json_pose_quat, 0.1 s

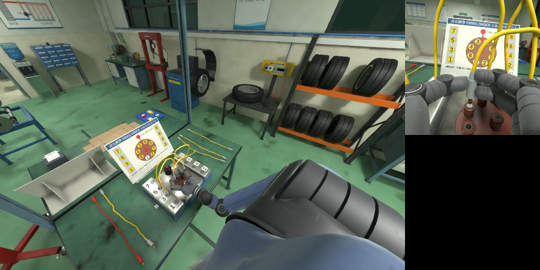R 631 -246 963, 97 26 -4, 26 -97 4, 6, tips 0 -16 158, 15 12 160, -15 14 160. Base. Head -40 39. Camera 119 -63 1734, 59 -49 -64, -64 -77 0
{"arm": {"position": [0.631, -0.246, 0.963], "rotation": [0.077, -0.713, -0.107, -0.689], "gripper": 0.006, "thumb": [0.000, -0.016, 0.158], "index": [0.015, 0.012, 0.160], "middle": [-0.015, 0.014, 0.160]}, "base": [0.000, 0.000, 0.000], "head": [-0.698, 0.689]}

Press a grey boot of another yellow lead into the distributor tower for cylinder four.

{"arm": {"position": [0.630, -0.245, 0.957], "rotation": [0.076, -0.713, -0.108, -0.689], "gripper": 0.000, "thumb": [0.000, 0.001, 0.147], "index": [0.015, -0.003, 0.151], "middle": [-0.015, -0.003, 0.151]}, "head": [-0.696, 0.690]}
